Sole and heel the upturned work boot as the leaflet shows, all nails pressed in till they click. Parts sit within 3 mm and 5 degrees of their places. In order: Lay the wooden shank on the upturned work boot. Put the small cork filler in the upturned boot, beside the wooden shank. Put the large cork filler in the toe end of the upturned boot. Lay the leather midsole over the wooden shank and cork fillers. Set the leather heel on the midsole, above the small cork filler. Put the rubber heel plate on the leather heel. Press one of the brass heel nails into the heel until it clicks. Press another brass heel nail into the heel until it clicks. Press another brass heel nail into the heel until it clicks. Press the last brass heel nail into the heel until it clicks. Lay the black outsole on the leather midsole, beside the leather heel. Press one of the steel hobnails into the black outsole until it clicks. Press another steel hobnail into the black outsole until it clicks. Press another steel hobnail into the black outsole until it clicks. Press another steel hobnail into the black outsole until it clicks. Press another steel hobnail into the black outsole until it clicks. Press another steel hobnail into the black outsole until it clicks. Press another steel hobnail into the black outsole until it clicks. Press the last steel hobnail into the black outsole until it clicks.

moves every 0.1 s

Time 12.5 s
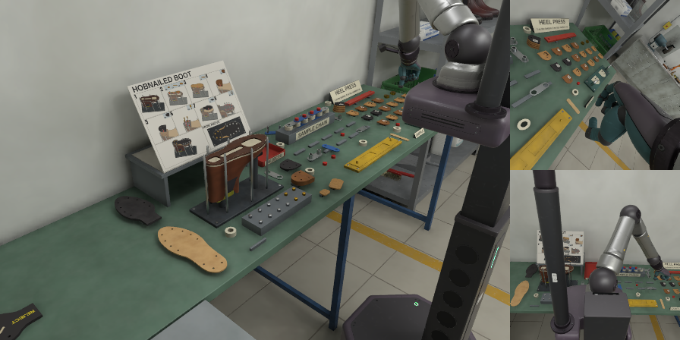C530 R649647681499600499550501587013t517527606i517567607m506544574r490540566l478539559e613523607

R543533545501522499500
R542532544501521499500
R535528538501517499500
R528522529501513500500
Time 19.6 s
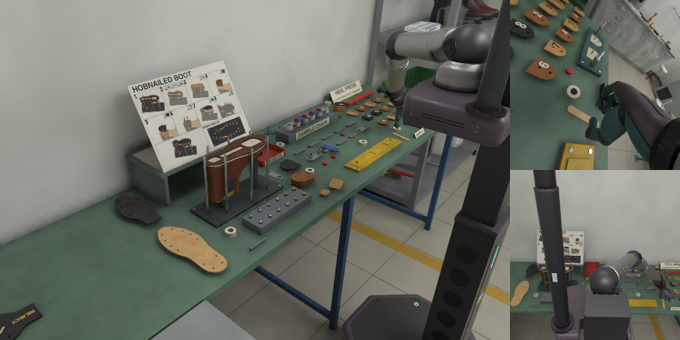C530 R662700703500600500583500556013t517527606i517567608m506543574r490540566l479539560e620589622

R502530498500501500500
R502532498
R500523498
hold
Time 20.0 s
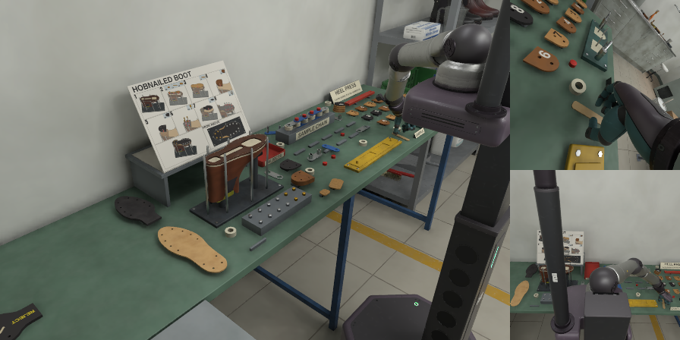C530 R663710702500600500584500555013t517527606i517567608m506543574r490540566l479539560e625600620

hold
hold
hold
R500501499
R500506499e500506501
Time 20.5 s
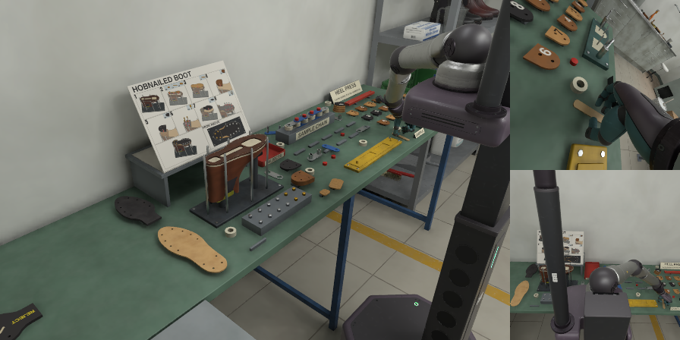C530 R662711702500600500584500555013t517527606i517567608m506543574r490540566l479539560e626601619

R501511498e500511501
R500511499e499512500
hold
R500501499
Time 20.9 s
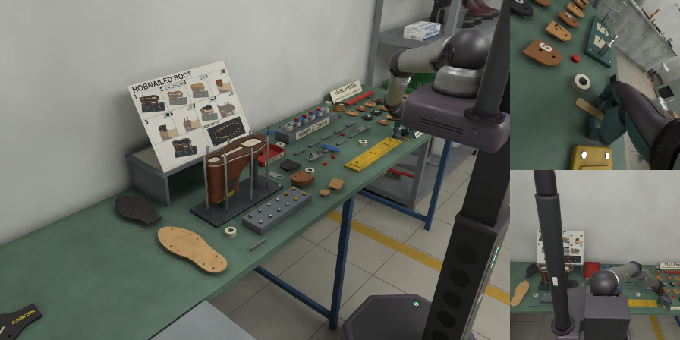C530 R663714702500600500584500555013t517527606i517566607m506543574r490540566l479539560e625604620

Ri500501501
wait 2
R500499498t500505500i500496501
R500498498
Rt501504500i501495500
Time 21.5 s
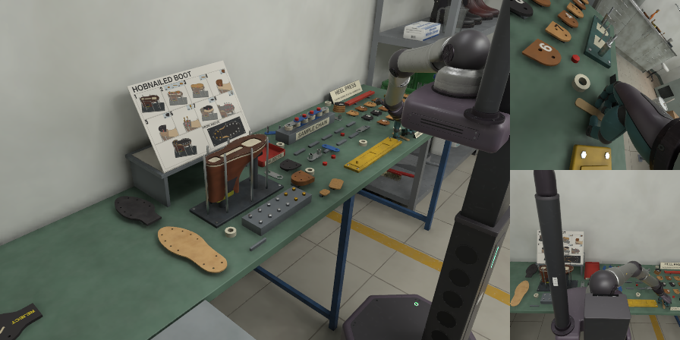C530 R663714702500600500584500555007t517531606i518563608m506543574r490540566l479539560e625604620

Rt501502500i501495500
Rt500502500i500495500
Rt500498500i499500500
Rt500500499i500499499m500500499l500500499
Rt501502498i501497498m500500497r500500497l500500498
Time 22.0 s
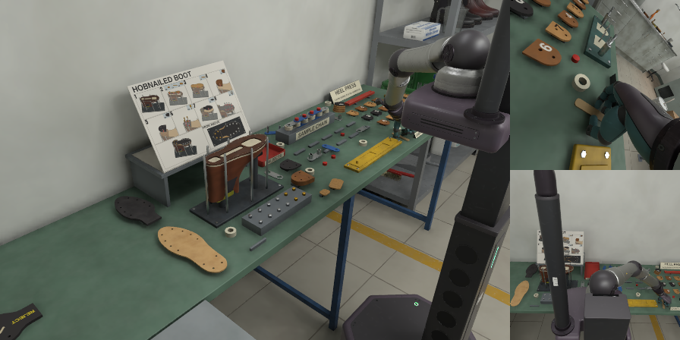C530 R663714702500600500584500555006t517531606i518560608m506543574r490540566l479539560e625604620

Rt501504498i501496498l501500497
Ri501496499m500500497r500500497
Rt500504499i501495498m500500497r500500497l501501498
Ri501494497m500500497l500500498
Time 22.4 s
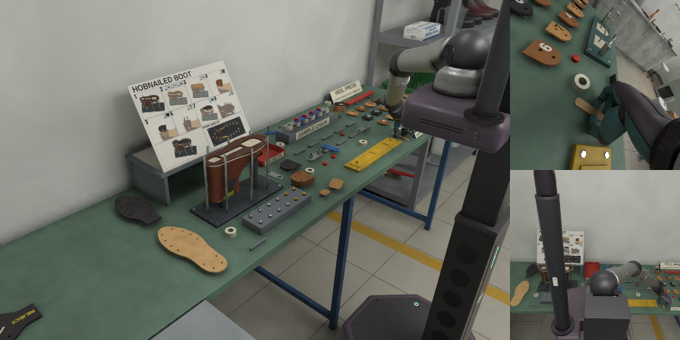C530 R663714702500600500584500555005t518532606i519560608m506543570r490540562l479539556e625604620

Rt500505498i501493497m500500497r500500497l500500498
Ri501492497m500500497l500501498
Rt500506497m500500497r500501497l501501498
hold
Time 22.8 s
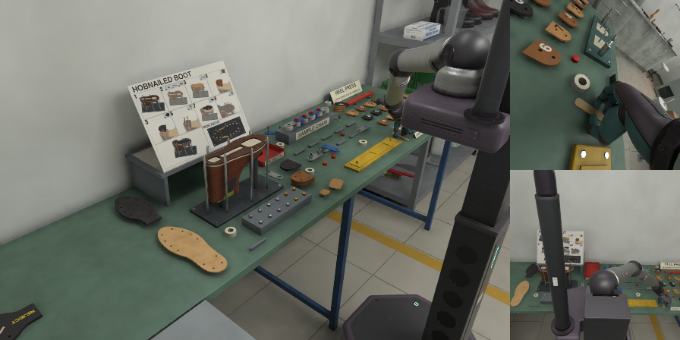C530 R663714702500600500584500555005t518532607i519560608m506543566r490540559l479540554e625604620

R500492499m500501498r500501498l500501498
R500479499
R500460499501498500500
R500444499501495500500m500501498r500501499l500501499
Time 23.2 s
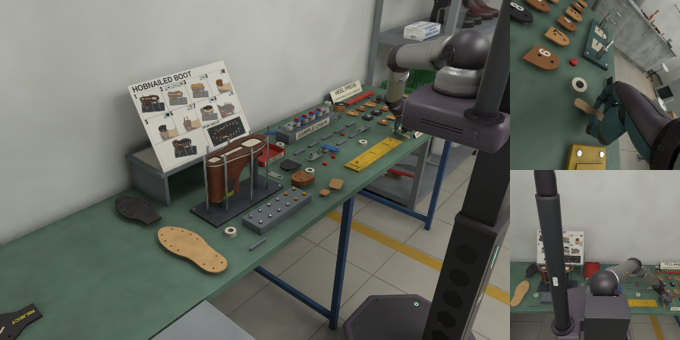C530 R663709702500600500583500555005t518532607i519560609m506544564r490541557l478541552e622598621

R500433498500492500500
R500428498500489500500
R500426497499487500500r499501499
R500426498500486500500
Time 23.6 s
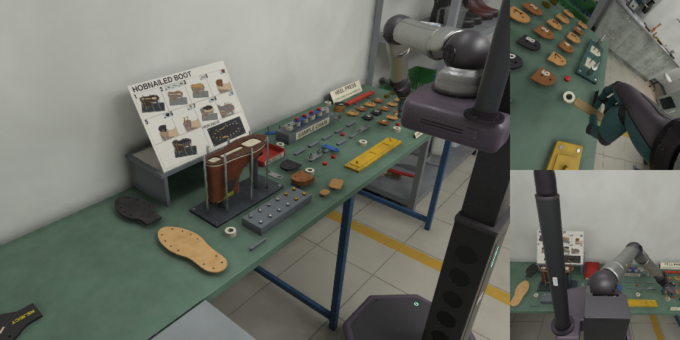C530 R663686702500600500577500564006t518532607i519560609m506545562r490542556l478542551e617573623

R497427496500486500500
R491429492500486500500
R480437483500486500500
R467448473499486500500
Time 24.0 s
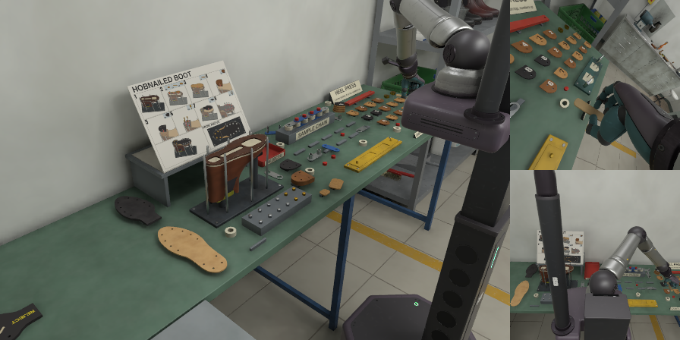C530 R660663700500600501565499576006t518532607i519560609m506545562r490543556l478542551e618549620

R455464465499485500500
R447478460500485500500
R444489457500486500500
R443493455500486500500
